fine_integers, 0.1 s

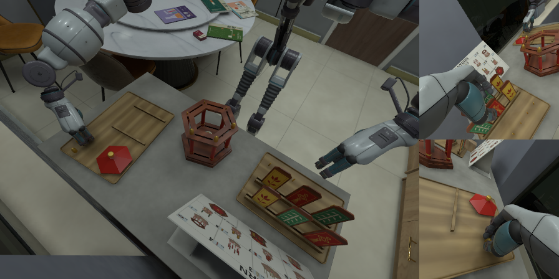R 886 -375 28, 0 -1 -100, 42 91 -1, 5, tips 22 45 153, 34 70 155, 9 71 155. L 567 404 254, 0 -1 -100, -91 41 0, 40, tips 22 -28 153, 34 -88 155, 9 -88 154. Base. Camera 970 216 704, -48 -24 -85, -57 81 9
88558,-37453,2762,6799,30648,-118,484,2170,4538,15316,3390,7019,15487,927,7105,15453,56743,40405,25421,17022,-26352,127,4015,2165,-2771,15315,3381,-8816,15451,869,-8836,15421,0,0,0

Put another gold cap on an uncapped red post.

88559,-37452,3562,6802,30639,-135,0,2236,5024,15158,3345,6845,15416,912,6793,15317,56716,40404,25427,17022,-26353,127,4028,2155,-2700,15295,3379,-8779,15449,866,-8811,15495,10,5,-2
